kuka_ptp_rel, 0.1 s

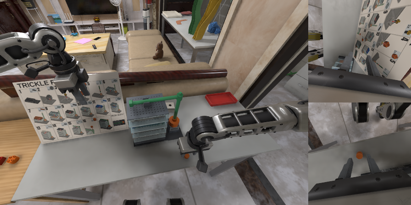R joints 72 45 -112 125 -122 71 80, 286 -154 804, 0 0 -100, -14 99 0, 42. L joints 86 56 -82 104 -91 95 -33, 440 259 1000, 0 0 -100, 99 16 0, 40. Torso joints 442. Base. Camera 119 -2 1313, 67 -2 -74, -3 -100 0

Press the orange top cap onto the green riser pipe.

; hold
